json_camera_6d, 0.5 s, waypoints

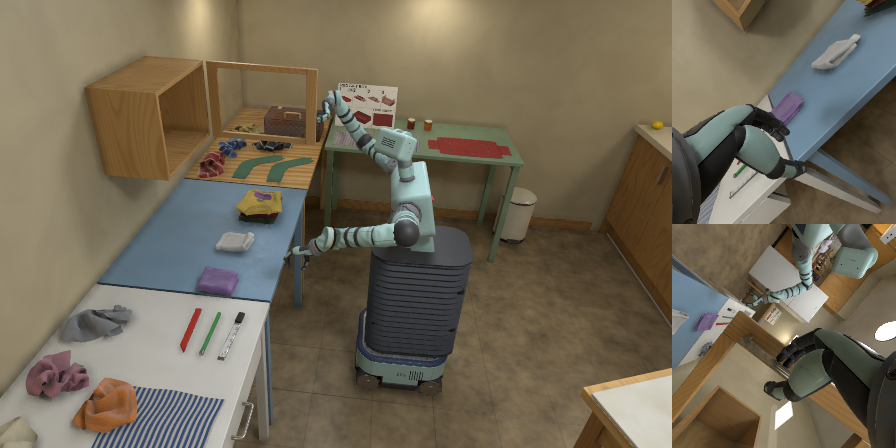R -108 -481 2175, -86 38 -35, 50 49 -71, 32, tips 13 17 104, 18 61 106, 4 62 105. L -151 158 1801, -25 80 54, 96 29 2, 42, tips 13 -12 105, 18 -67 105, 4 -67 105. Base. Camera 1227, 5 -84 -54
{"right": {"position": [-0.108, -0.481, 2.175], "rotation": [0.105, 0.787, 0.608, 0.504, 0.485, -0.715], "gripper": 0.032, "thumb": [0.013, 0.017, 0.104], "index": [0.018, 0.061, 0.106], "middle": [0.004, 0.062, 0.105]}, "left": {"position": [-0.151, 0.158, 1.801], "rotation": [0.135, -0.522, 0.842, 0.958, 0.287, 0.024], "gripper": 0.042, "thumb": [0.013, -0.012, 0.105], "index": [0.018, -0.067, 0.105], "middle": [0.004, -0.067, 0.105]}, "base": [0.000, 0.000, 0.000]}

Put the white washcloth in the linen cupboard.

{"right": {"position": [-0.055, -0.495, 2.196], "rotation": [0.183, 0.775, 0.605, 0.479, 0.467, -0.743], "gripper": 0.031, "thumb": [0.013, 0.018, 0.104], "index": [0.018, 0.062, 0.106], "middle": [0.004, 0.062, 0.105]}, "left": {"position": [-0.151, 0.158, 1.802], "rotation": [0.136, -0.523, 0.841, 0.958, 0.287, 0.024], "gripper": 0.043, "thumb": [0.013, -0.012, 0.105], "index": [0.018, -0.067, 0.105], "middle": [0.003, -0.067, 0.105]}, "base": [0.000, 0.000, 0.000]}
